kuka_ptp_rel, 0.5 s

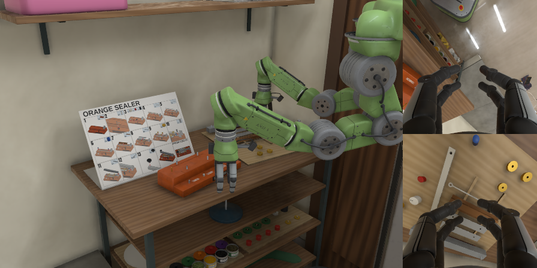R joints 16 -11 66 62 110 160 11, 481 -311 101, 0 1 -100, 13 99 1, 27, tips 18 -21 146, 18 22 147, -18 22 147, -18 -21 147. L joints 25 -26 90 55 105 165 15, 423 360 144, 0 0 -100, -43 90 0, 35, tips 18 25 147, 18 -25 147, -18 -25 147, -18 25 147. Torso joints 691. Base. Camera 94 1296 716, 37 -85 -38, -92 -39 -1

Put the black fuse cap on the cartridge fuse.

R: PTP_REL {A1 17.74, A2 13.78, A3 -12.71, A4 -4.83, A5 9.14, A6 -10.33, A7 -6.54}
R: GRIP(27.0)
L: GRIP(35.1)
